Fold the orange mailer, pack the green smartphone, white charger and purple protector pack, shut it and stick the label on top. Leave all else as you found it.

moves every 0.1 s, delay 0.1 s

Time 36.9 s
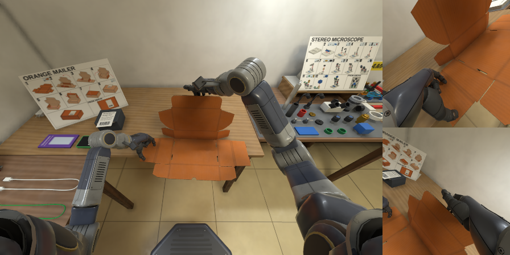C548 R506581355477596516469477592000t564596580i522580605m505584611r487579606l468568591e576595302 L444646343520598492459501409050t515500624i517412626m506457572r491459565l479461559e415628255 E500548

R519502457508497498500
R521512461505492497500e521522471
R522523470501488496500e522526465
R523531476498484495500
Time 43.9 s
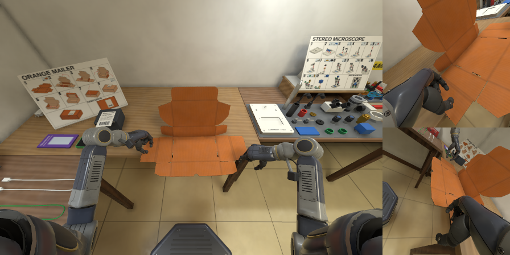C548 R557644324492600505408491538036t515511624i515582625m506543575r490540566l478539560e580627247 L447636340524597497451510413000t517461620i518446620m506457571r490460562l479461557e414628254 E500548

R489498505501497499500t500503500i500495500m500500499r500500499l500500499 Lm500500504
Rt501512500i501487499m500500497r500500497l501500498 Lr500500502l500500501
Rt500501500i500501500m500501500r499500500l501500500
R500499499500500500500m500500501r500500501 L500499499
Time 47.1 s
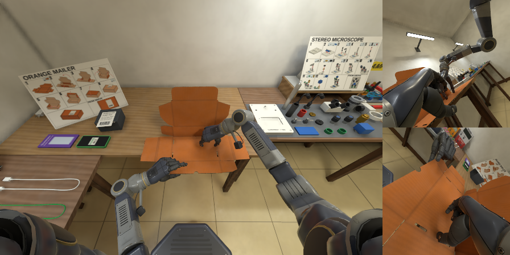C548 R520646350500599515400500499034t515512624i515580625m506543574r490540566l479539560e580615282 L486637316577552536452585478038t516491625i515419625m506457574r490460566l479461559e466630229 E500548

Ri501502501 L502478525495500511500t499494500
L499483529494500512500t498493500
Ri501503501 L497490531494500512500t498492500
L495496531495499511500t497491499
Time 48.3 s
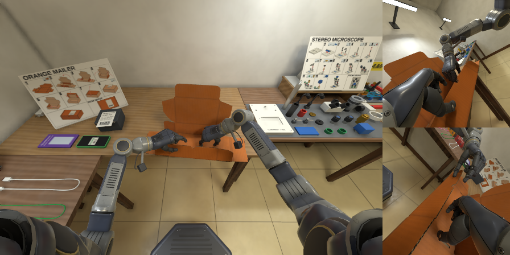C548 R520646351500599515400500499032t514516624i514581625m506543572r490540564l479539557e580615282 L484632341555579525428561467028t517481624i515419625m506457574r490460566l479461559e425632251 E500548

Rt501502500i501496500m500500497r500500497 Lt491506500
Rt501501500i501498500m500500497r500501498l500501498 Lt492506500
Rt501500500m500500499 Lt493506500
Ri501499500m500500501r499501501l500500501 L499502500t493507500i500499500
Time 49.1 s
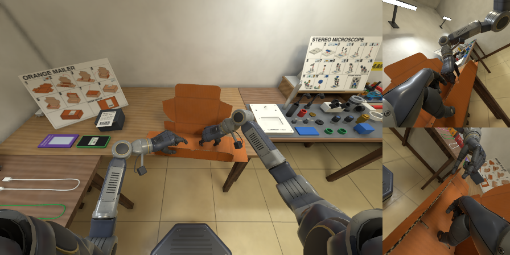C548 R520646350500599515400500499032t514515624i514580625m506543570r490541562l479539556e580615282 L485629333552582524427558463041t509493624i515418625m506457574r490460566l479461559e434634244 E500548

Rt501499500r500500502 L502497485491494508500t501505500
Rm500500501l500500501 L502500497491493509500t504501500i500496500
Rm500500501 L503502504491494509500t505499501i500496500
L504502505491494509500t505500501i500495500
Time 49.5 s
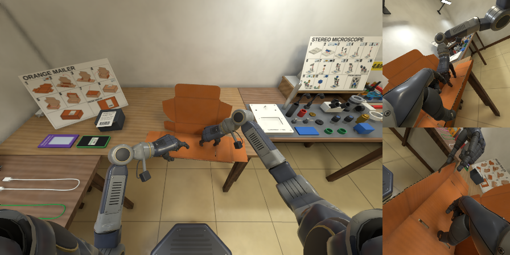C548 R519646350499599515400499499032t514515624i514580625m506543572r490541564l478539558e580615282 L485629328539590518425542450048t511498624i515413626m506457574r490460566l479461559e431634246 E500548

Ri501501500 L504502505491493509500t503502501i500496500
L504502505492493508500i500497500
L504502505492494508500t500503500i500497500
L503503505492494509500t500504500i500496500
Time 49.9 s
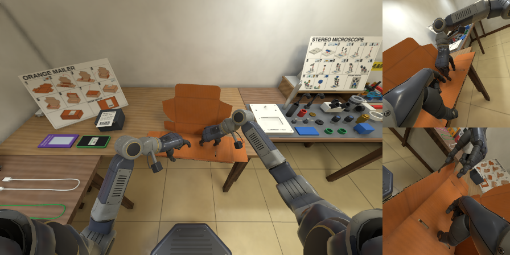C548 R520646350499599515400500499032t514515624i514581625m506543572r490541564l478539558e580615282 L487630330523597508426523437053t515500625i515407626m506457574r490460566l479461559e423630257 E500548

L502504505491493509500t500504500i500495500
L502504505491493508500t500504500
L502504505492493508500t500504500i500496500
L502505505492493509500t500504500i500497500
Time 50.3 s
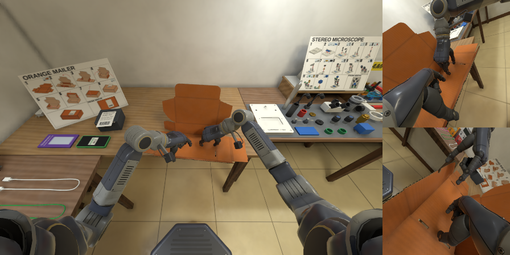C548 R520646350499599515400500499032t514515624i514581625m506543572r490541564l478539558e580615282 L487631332511599498430507429060t515504625i515402626m506457574r490460566l479461559e420625270 E500548

L502505505492493509500t500503499i500497499
L501505506492493509500t500502499i500498499
L500506505491493509500
L499506503490493510500e503484527
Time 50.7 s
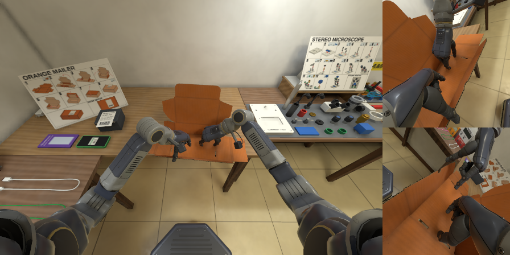C548 R519646350499599515400500499032t514515624i514581625m506543572r490541564l478539558e580615282 L487634334497599484440485421065t515509624i515402626m506457574r490460566l479461559e420620281 E500548

L498506502489492511500i500496499
L497507502489491512500
L496507503489491512500
L496508503489492511500
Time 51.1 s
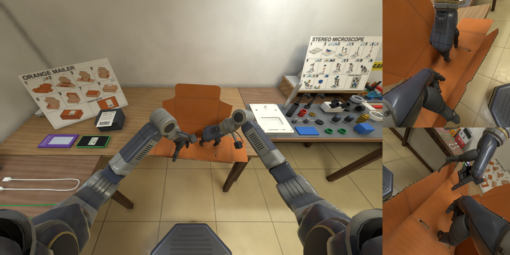C548 R519646350499599515400500499032t514515624i514581625m506543572r490541564l478539558e580615282 L485637334483593467456462419066t515508624i515398625m506457574r490460566l479461559e424613291 E500548

L498508501492495507500
L500507500497498503500
L500507500
L500508500
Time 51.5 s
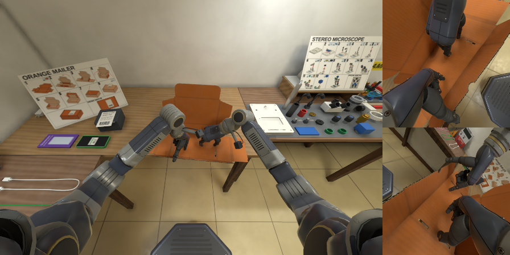C548 R519646350499599515400500499032t514515624i514581625m506543572r490541564l478539558e580615282 L484639334478589459462454420066t515509624i515398625m506457574r490460566l479461559e426612293 E500548

L499508500
L499510499
L499511499i500497499
Li500495498
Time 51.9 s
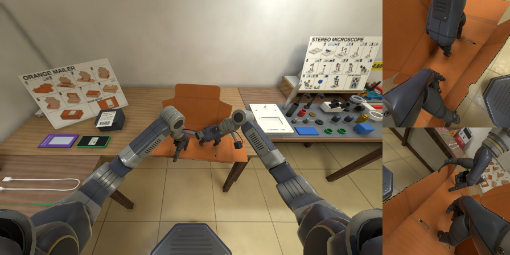C548 R519646351499599515400500499032t513515624i514581625m506543572r490541564l478539558e580615282 L485640335480590462461457418064t515509624i515402626m506457574r490460566l479461559e426613293 E500548

Li501493498
Li501492498
Li501491497
R501510498 L499510496496499502500i501490497
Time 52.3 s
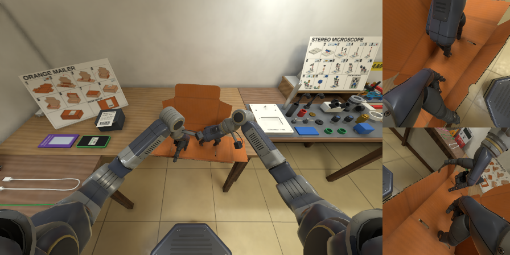C548 R520646351499599515400500499032t513515624i514581625m506543572r490541564l478539558e580615282 L485640335480591463461458418065t515509624i514402626m506457574r490460566l479461559e425613293 E500548

R501510497498498499500 L499509494496498502500
R500510496498497499500 L500509492496497502500i502489497
R500510495499496500500 L500510492496497502500
R500510495499496500500 L501510492495497502500i503492497
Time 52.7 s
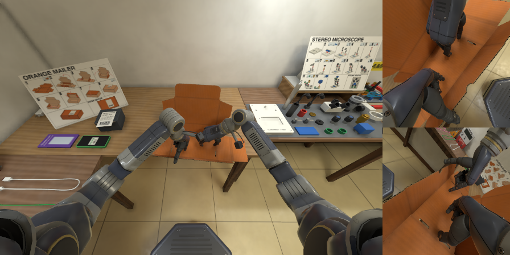C548 R520646350499599515400499496032t512515624i513581625m506543572r490541564l478539558e580615282 L485640333482591463464459416067t515509624i513397624m506457574r490460566l479461559e426614291 E500548

R500510495498497499500 L501509491495498502500i504493498
R500510495498497499500 L502509491495498502500
R500510494498496499500 L502509491495498502500i505497499
R501510494498496499500 L502509490495498502500i506499500
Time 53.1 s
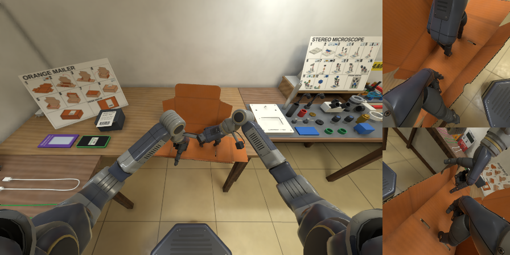C548 R520646349498599516400499492033t511514624i513581625m506543572r490541564l478539558e580615282 L485640331483591462469459414070t515509624i512390621m506457574r490460566l479461559e426615290 E500548

R501510494498496499500 L502509490495499501500i507502502
R500510494 L502509491494500501500i507506503
L502509493i508509504
Li508512505
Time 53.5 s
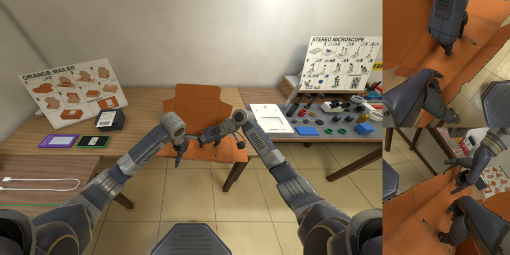C548 R519646348498599516401499489034t510514624i513581625m506543572r490541564l478539558e580614282 L486640330484591462471459413071t515509624i512388620m506457574r490460566l479461559e426616289 E500548

R501510496 Li509514506
Li509515507
Li509517507
L502509494494502501500i508518506
R501510497498501499500 L501507495496505501500i506517505
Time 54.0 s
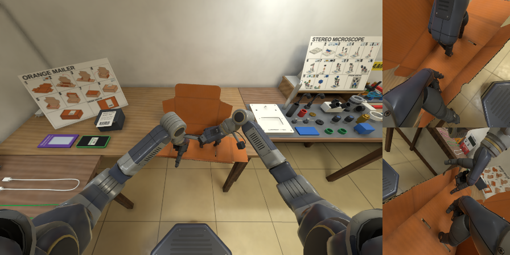C548 R519646348498599515401499489034t510514624i513582625m506543572r490541564l478539558e580614282 L486640330484591462471459413068t515509624i516394623m506457574r490460566l479461559e426616289 E500548

R501511498498502499500 L500506497498508502500
R501511499498502499500 L499504499500509502500i504513503
R501511500498503499500 L498502501501508501500i502508502
R501512501499503498500 L498500503503508501500i500503501
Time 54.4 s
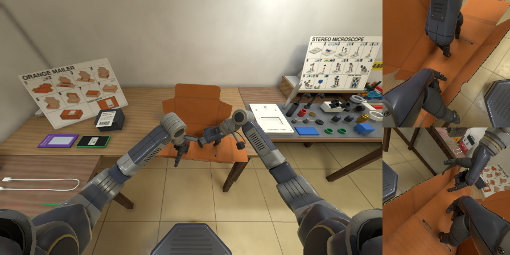C548 R519646349497599515400499493033t510514623i514582625m506543572r490541564l478539558e580615282 L485641331479592468462462415061t515509624i521408628m506457574r490460566l479461559e425616289 E500548

R502512502499504498500 L498498505504508501500i498498500
R502513503499504498500 L498496506505508500500i495492498e493496501
R502513503499504498500l501500501 L498497506505507500500i495491497
R502513503 L498498508503505500500i496492497
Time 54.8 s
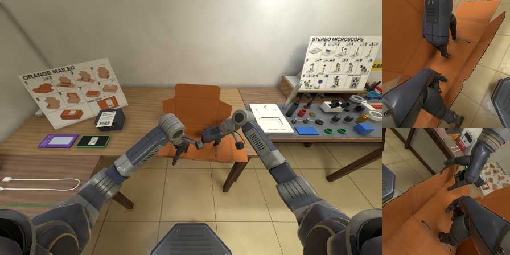C548 R519646349498599515400498496033t510514624i516582625m506543572r490541564l478539558e580615282 L484640333476594476454467417064t515509624i518404627m506457574r490460566l479461559e422615289 E500548

L498499510
L497500510
Rt504501501i500498501l500500499 L497501510
Rt504502501i500497501m500500499r500500499 L497501511
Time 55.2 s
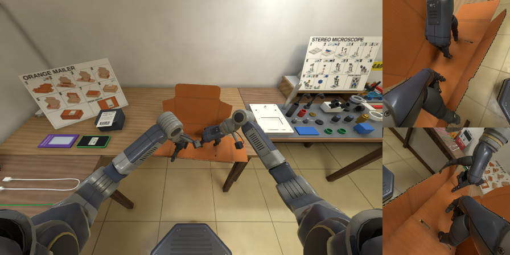C548 R519646350498599515400499497033t512515624i515582625m506543572r490541565l479539559e580615282 L483639337475594478451469418066t516511623i515402626m506457574r490460566l479461559e422614291 E500548

Rm500500498r500500498l500501498 L496501511t498497501
Ri500497500 L497503508498500500500
L498506504494500501500t497494502
Rm500500499 L499507502492500501500t496492502
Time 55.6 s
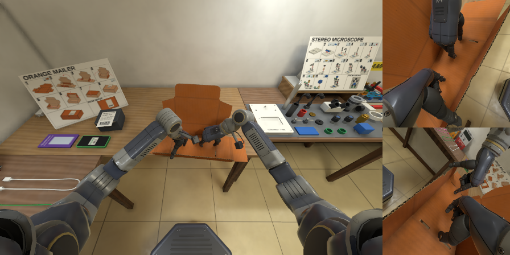C548 R519646350498599515400499497033t512515624i516582625m506543571r490541563l479540557e580615282 L482639340475594476452466419069t517514622i515402626m506457574r490460566l479461559e423612293 E500548

L500508501493500500500t496491502
Rt503501500 L500508501493500500500t496489503
L499509501493500501500t496489503
Rt503500500m500500501 L499509501494500501500t497488503i501495499
